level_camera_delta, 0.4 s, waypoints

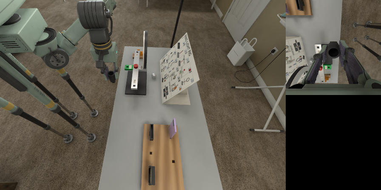R -132 427 384, 1 100 -1, -100 1 4, 30. Base. Camera 1475, 1 84 54, 100 -2 0

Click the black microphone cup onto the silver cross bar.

R445530636501499501470 B500500500
